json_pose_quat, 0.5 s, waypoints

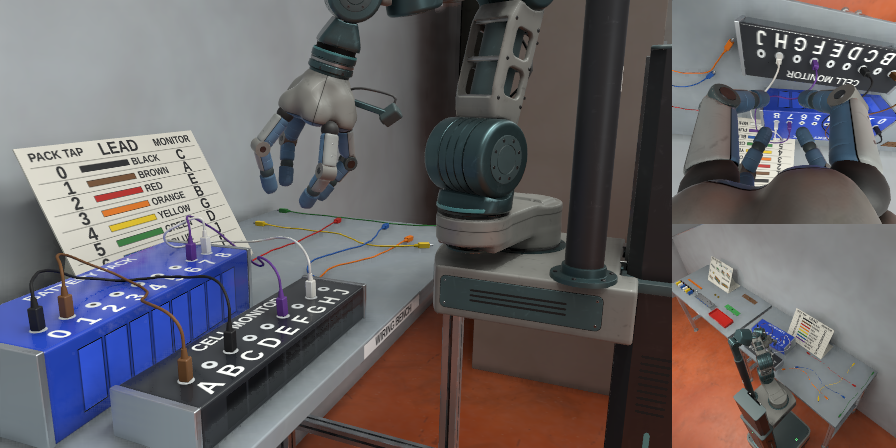R 306 334 223, 31 4 -95, 55 81 21, 58, tips 0 -39 158, 38 0 158, 0 38 157, -38 0 157. Base. Camera -119 1043 360, 45 -87 -23, -89 -46 -1
{"arm": {"position": [0.306, 0.334, 0.223], "rotation": [0.143, 0.302, 0.940, 0.066], "gripper": 0.058, "thumb": [0.000, -0.039, 0.158], "index": [0.038, 0.000, 0.158], "middle": [0.000, 0.038, 0.157], "ring": [-0.038, 0.000, 0.157]}, "base": [0.000, 0.000, 0.000]}

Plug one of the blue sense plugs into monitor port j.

{"arm": {"position": [0.382, 0.152, 0.248], "rotation": [0.015, 0.166, 0.985, -0.043], "thumb": [0.000, -0.038, 0.157], "index": [0.038, 0.000, 0.157], "ring": [-0.039, 0.000, 0.157]}}
